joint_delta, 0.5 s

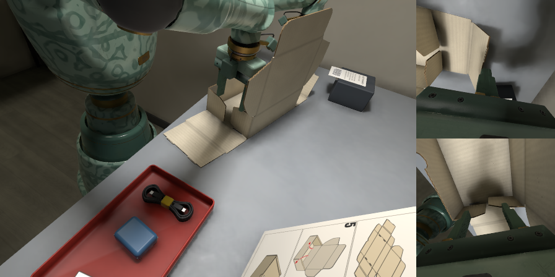R joints 99 22 -106 102 -117 87 -9, 439 -59 904, -2 2 -100, 90 -44 -2, 68. L joints 53 24 -25 80 83 -127 39, 595 262 895, 19 -8 -98, 44 90 1, 0. Torso joints 314. Base. Camera 531 -589 1263, -18 70 -69, 93 35 10

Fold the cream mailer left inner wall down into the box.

R486501493490498491495502 L541487544258491620270500 T499 B500500500
